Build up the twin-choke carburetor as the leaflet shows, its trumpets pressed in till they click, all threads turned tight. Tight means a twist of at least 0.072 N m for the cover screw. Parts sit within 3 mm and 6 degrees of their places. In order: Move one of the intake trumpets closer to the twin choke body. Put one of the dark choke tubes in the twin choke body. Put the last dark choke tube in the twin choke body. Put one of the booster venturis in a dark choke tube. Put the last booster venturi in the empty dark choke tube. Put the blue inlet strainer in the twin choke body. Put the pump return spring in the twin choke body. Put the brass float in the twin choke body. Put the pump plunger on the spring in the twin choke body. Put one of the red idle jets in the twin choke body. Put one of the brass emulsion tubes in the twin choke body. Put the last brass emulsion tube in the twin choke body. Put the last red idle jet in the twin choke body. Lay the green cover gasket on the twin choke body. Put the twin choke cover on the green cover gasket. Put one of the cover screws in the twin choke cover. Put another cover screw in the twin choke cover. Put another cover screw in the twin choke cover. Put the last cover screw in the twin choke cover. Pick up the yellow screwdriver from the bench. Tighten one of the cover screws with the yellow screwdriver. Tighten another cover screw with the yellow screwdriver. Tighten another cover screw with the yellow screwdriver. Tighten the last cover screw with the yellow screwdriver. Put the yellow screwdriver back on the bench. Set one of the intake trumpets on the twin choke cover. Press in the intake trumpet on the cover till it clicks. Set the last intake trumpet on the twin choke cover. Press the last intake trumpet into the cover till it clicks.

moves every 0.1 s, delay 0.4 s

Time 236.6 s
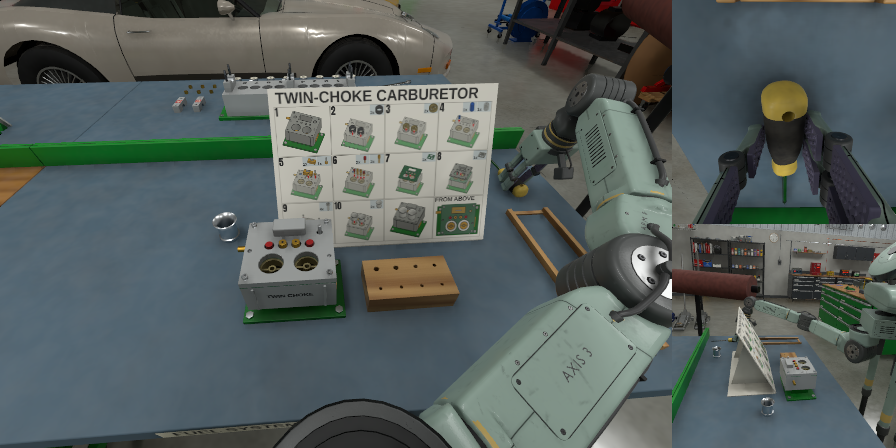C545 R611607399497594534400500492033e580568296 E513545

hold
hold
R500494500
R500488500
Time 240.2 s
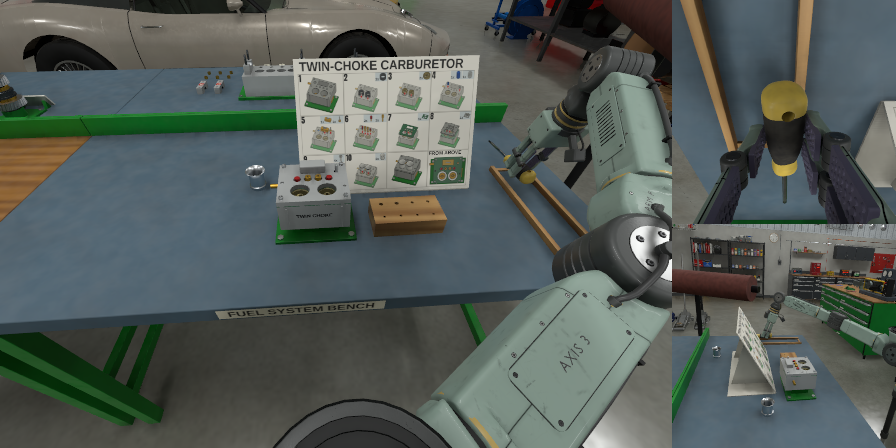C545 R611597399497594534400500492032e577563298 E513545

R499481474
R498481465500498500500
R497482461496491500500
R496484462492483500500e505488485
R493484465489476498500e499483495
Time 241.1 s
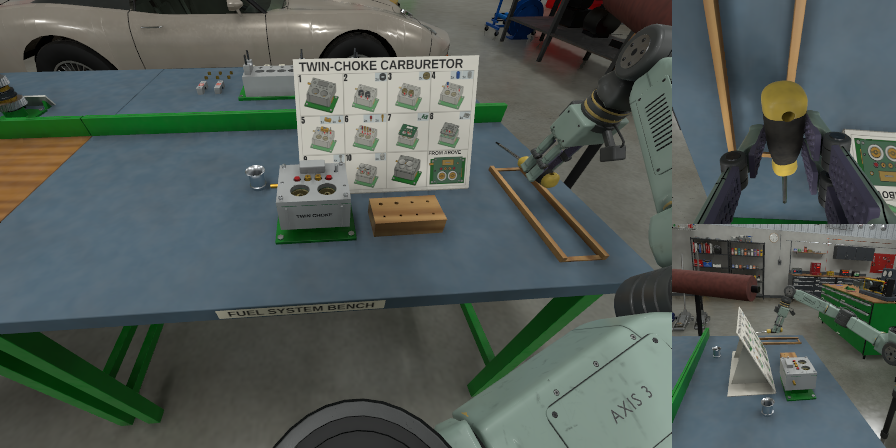C545 R609586379494596527403500476032e585558283 E513545

R472479485489469490500e490470498
R470479488490469489500e490472499
R470479491491470488500e491479499
R470479493493471487500e493482497
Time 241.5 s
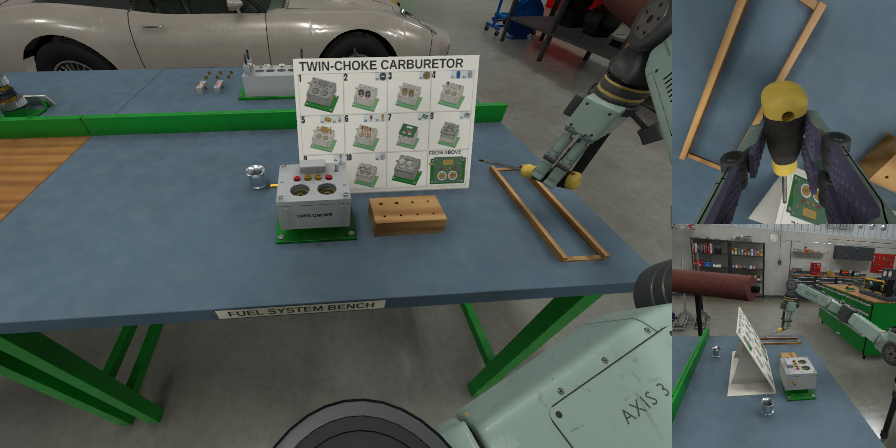C545 R603578367496600506423501436032e583550282 E513545

R469479493494471486500e493481495
R469480494496472485500e494481492
R469481495497473484500e494482490
R468483497499474484500e494483489
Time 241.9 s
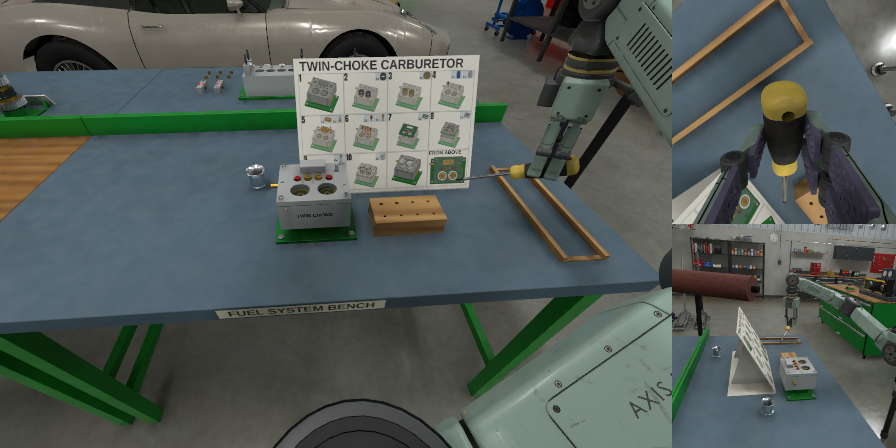C545 R590569362514599494459501409032e579540281 E513545

R466485500501473484500e497491492
R465487502503474484500e499495494
R465491505504475484500e499495495
R465494508505476485500e499495495
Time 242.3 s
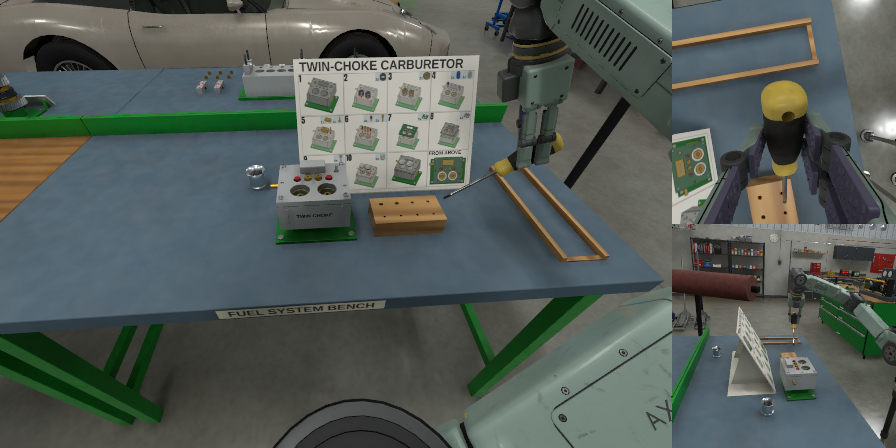C545 R577561359539592500500500400032e577532276 E513545

R463496510507475485500e499496495
R464498511509476485500e502501496
R463499512511476486500e506509500
R463501512512476487500e511520505
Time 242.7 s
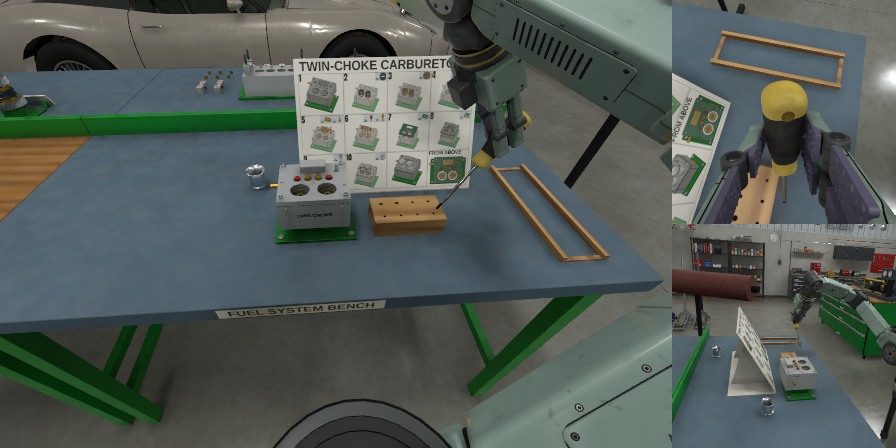C545 R562556361556579523538500407032e576530274 E513545

R464502512513477488500e512525507
R466505511513478489500e511523504
R470508509512481492500e508516500
R480511506507489495500
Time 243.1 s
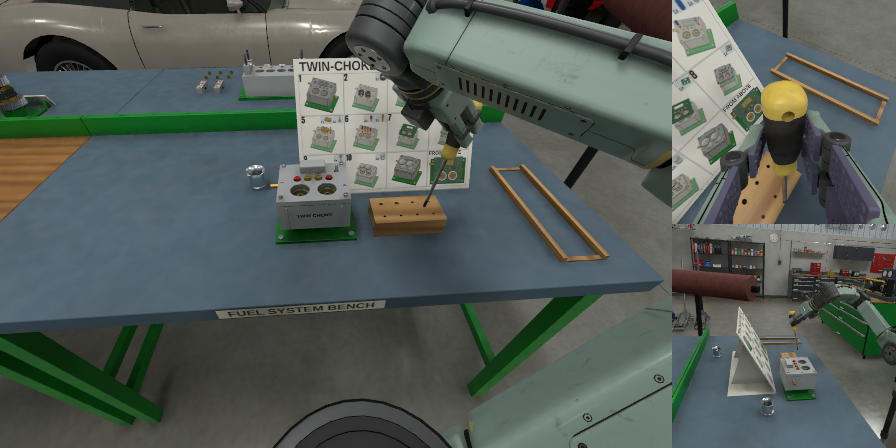C545 R546555365558561554568500427032e578533274 E513545

R491512503502496499500
R497508501500499500500
hold
hold
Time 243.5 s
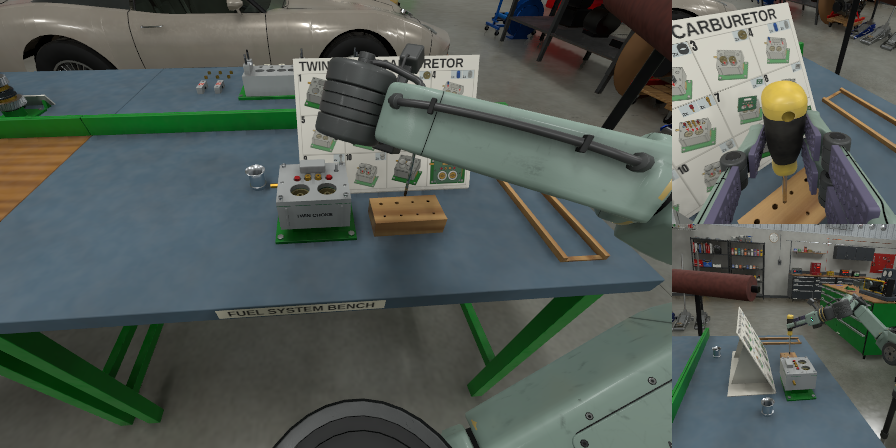C545 R532558369546541579587500450032e581540276 E513545

hold
R502500500500500501500
R503501500
R503503500
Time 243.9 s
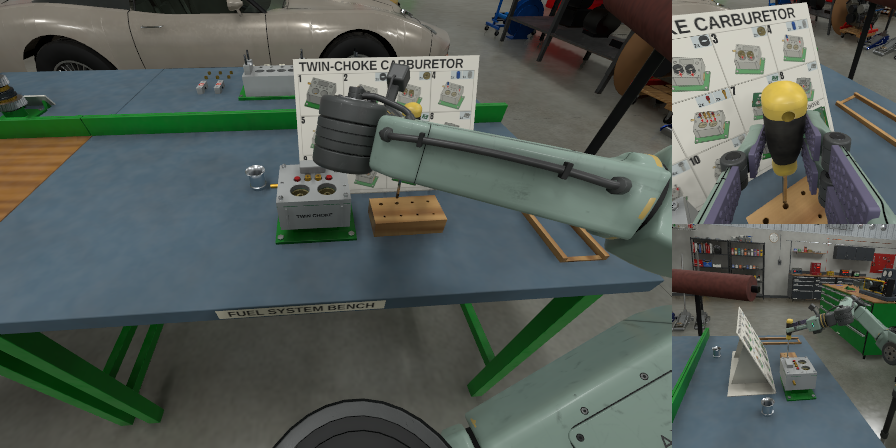C545 R531560370545540580587500451032e582541276 E513545

R501506500
R500508499
R500509499
R500509500
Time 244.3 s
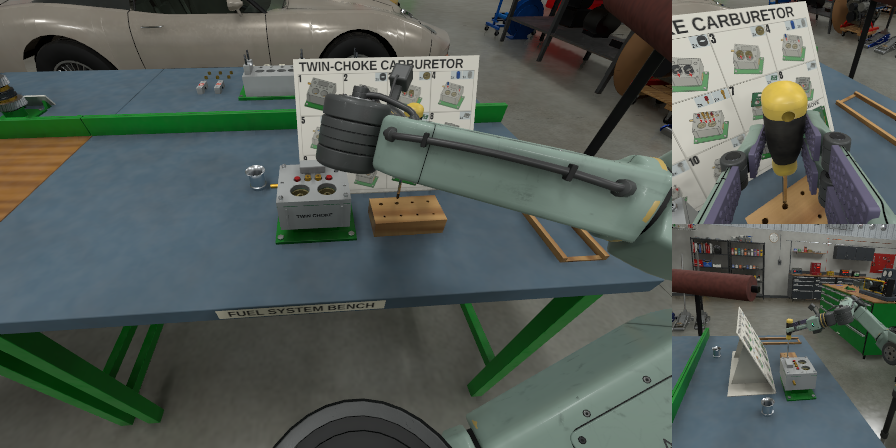C545 R531561370544540580587501451032e582542275 E513545

R500510500
R500509500
R500509500
R500510500
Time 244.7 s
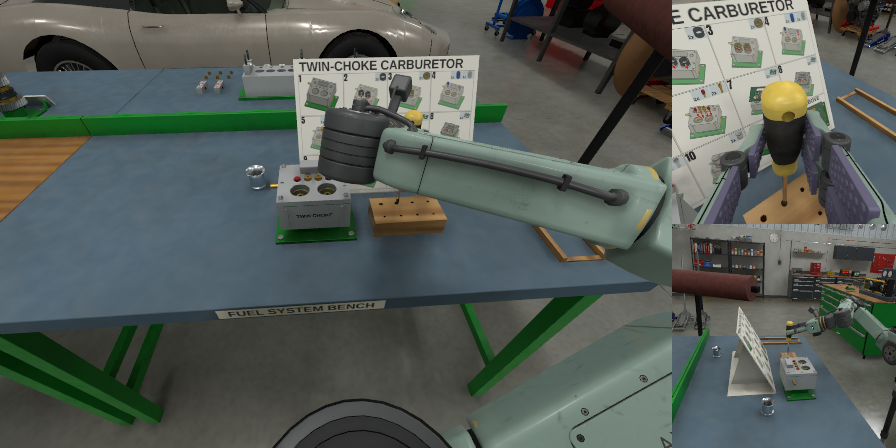C545 R532565370544540580587501451032e583543276 E513545

R500510500
R500508500
R500506501500500501500
R502504504497500502500
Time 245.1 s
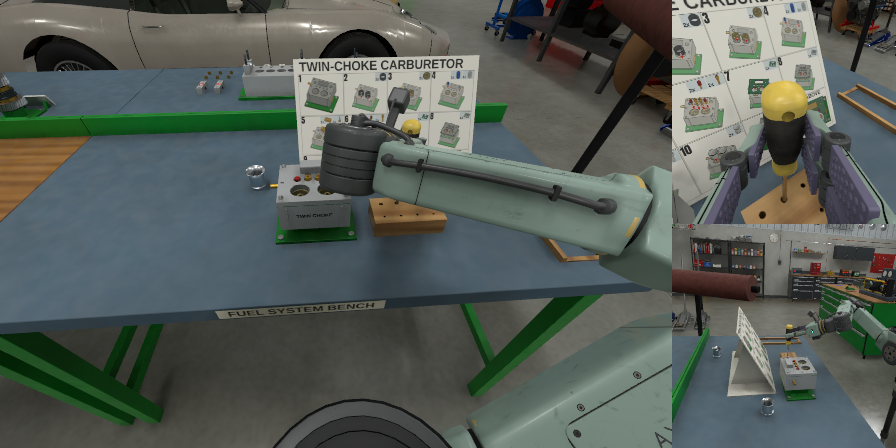C545 R532569370544540580587501451032e583545276 E513545

R504502507494500503500
R503500505495500503500
hold
hold
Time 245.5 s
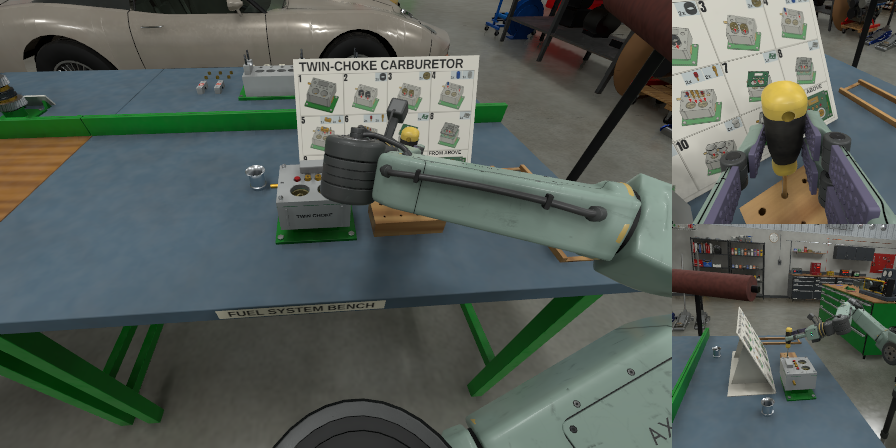C545 R532572370544541580587501451032e583546277 E513545

R500500500
R500500500500500500526
hold
hold
hold
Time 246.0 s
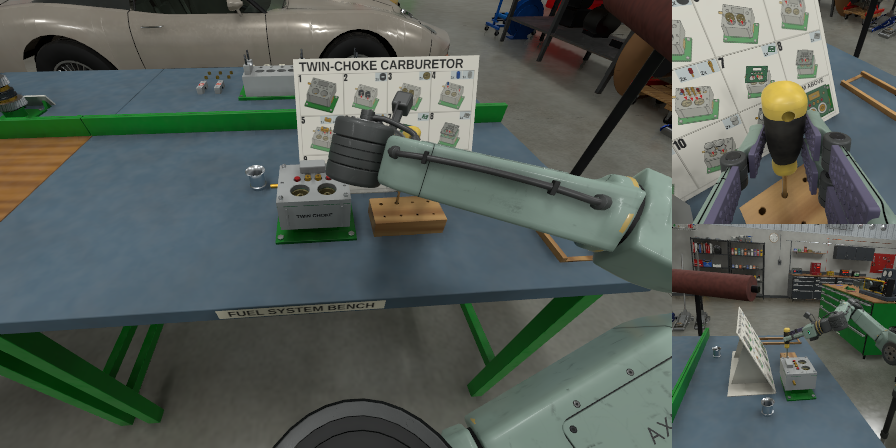C545 R533572372543547578587501451032e584547277 E513545

hold
hold
R501500500499500500500
R501500502491500504500
